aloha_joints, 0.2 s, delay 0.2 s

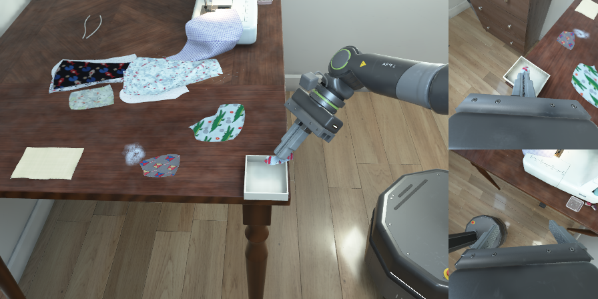R joints 51 -6 71 27 -109 127, 619 0 995, 1 43 -90, 98 -16 -7, 110. L joints -34 51 111 -2 -74 -79, 235 617 833, 15 69 -70, 98 -21 0, 2. Torso joints 770. Camera -194 1112 1464, 56 -45 -69, -66 -75 -4
[-0.586, 0.885, 1.940, -0.034, -1.296, -1.377, 0.02, 0.884, -0.101, 1.234, 0.477, -1.899, 2.217, 1.00, 0.770]

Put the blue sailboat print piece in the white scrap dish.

[-0.495, 0.806, 1.760, -0.073, -1.188, -1.446, 0.01, 0.884, -0.101, 1.235, 0.477, -1.900, 2.217, 1.00, 0.770]
